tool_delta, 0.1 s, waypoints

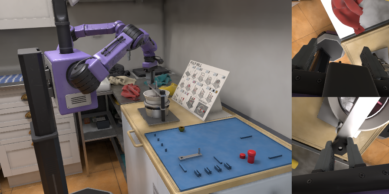R 12 381 1423, 0 100 0, -57 0 -82, 29. L -179 275 1671, 0 100 0, 95 0 -31, 94. Base. Camera 567, -1 32 95, 100 5 0

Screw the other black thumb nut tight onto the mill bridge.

R499500499500500592472 L501499500500500501500 B500500500
